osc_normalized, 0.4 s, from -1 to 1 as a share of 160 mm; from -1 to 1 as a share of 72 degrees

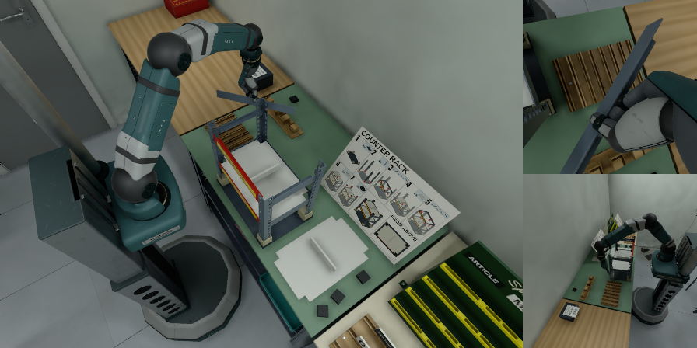R 559 237 1109, 34 -50 -80, -45 66 -60, 0, tips 33 55 117, 20 49 122, 5 40 64. Base. Camera 164 -531 1908, 25 48 -84, 88 -47 0

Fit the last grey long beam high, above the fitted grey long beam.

[0.133, -0.288, 0.562, -0.001, -0.001, -0.504, 1.00, 0.000, 0.000, 0.000, 0.000, 0.000, 0.000, 0.000, 0.000, 0.000, 0.000, 0.000, 0.000]
